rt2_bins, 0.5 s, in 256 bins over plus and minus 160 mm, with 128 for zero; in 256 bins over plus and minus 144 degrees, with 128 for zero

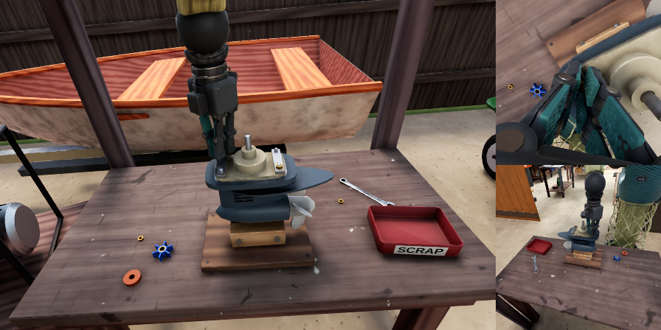R 714 -156 260, 0 0 -100, -52 -85 0, 8. Base. Camera 236 -331 553, 80 20 -56, 20 -98 -7

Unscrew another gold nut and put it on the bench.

0 128 128 129 128 128 179 255 128 128 128
